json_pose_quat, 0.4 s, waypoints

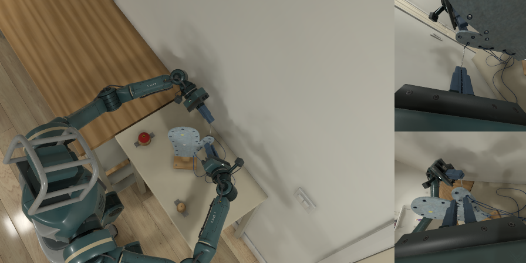R 574 -32 263, 18 93 -31, 62 -35 -70, 15. L 635 76 250, 20 -93 -30, -36 21 -91, 1. Base. Camera 205 -553 1754, 22 36 -91, 89 -45 3
{"right": {"position": [0.574, -0.032, 0.263], "rotation": [0.526, -0.778, -0.218, -0.265], "gripper": 0.015}, "left": {"position": [0.635, 0.076, 0.250], "rotation": [0.032, 0.208, -0.778, 0.592], "gripper": 0.001}, "base": [0.000, 0.000, 0.000]}

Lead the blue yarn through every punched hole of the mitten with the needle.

{"right": {"position": [0.578, -0.027, 0.268], "rotation": [0.525, -0.779, -0.218, -0.264]}, "left": {"position": [0.631, 0.073, 0.269], "rotation": [0.031, 0.209, -0.778, 0.592], "gripper": 0.000}}
